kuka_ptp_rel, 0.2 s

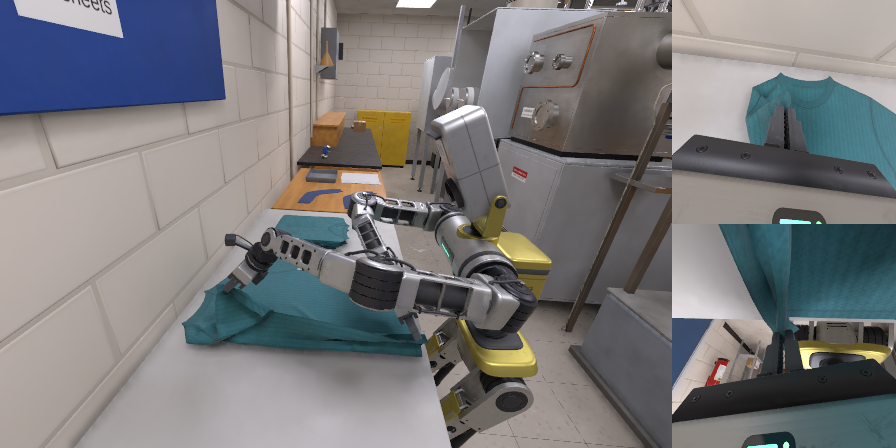R joints 98 -1 -99 105 -56 62 -92, 188 122 916, -48 19 -85, 6 -97 -25, 5. L joints 107 17 -111 64 -98 50 -133, 693 91 1007, 67 -10 -73, -15 -99 0, 3. Torso joints 355. Base. Camera 383 753 1501, 4 -91 -41, -100 -6 4

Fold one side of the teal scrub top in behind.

R: GRIP(6.6)
L: PTP_REL {A1 -0.01, A2 0.05, A3 0.06, A4 0.11, A5 0.05, A6 -0.07, A7 -0.18}
L: GRIP(0.0)
